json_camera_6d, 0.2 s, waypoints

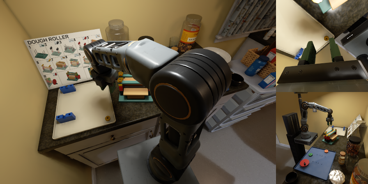R -141 -22 564, 0 62 78, 93 28 -23, 37. Base. Camera 602, 0 -63 -78
{"arm": {"position": [-0.141, -0.022, 0.564], "rotation": [0.362, -0.728, 0.582, 0.932, 0.281, -0.228], "gripper": 0.037}, "base": [0.000, 0.000, 0.000]}

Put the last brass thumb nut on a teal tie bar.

{"arm": {"position": [-0.145, -0.007, 0.558], "rotation": [0.212, -0.764, 0.610, 0.977, 0.164, -0.134], "gripper": 0.037}, "base": [0.000, 0.000, 0.000]}
